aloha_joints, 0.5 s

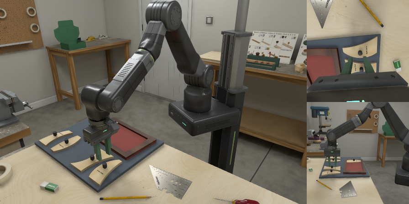R joints -29 53 68 0 60 -87, 615 234 88, 0 -1 -100, 90 44 0, 32. Torso joints 508. Camera 721 930 594, -37 -84 -41, -91 41 -2
[-0.508, 0.921, 1.184, -0.005, 1.039, -1.514, 0.29, 0.508]

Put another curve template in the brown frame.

[-0.524, 0.947, 1.155, 0.001, 1.036, -1.502, 0.29, 0.508]
